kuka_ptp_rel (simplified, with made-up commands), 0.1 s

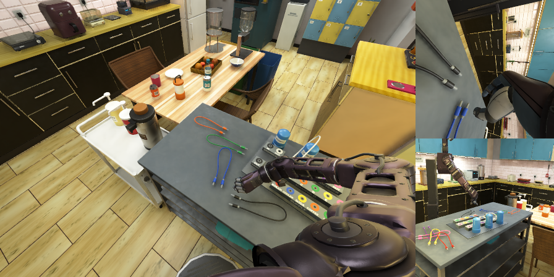R joints 31 68 -80 85 -27 41 4, 366 -252 97, 58 33 -74, -47 88 3, 16, tips 13 20 104, 12 59 106, 5 37 62, -9 34 55, -18 33 51. Torso joints 901. Base. Head -20 50. Camera 122 -30 758, 61 -22 -76, -34 -94 0

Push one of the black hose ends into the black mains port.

PTP_REL {A1 1.09, A2 -1.67, A3 -1.01, A4 -2.73, A5 -2.64, A6 3.39, A7 -0.91}
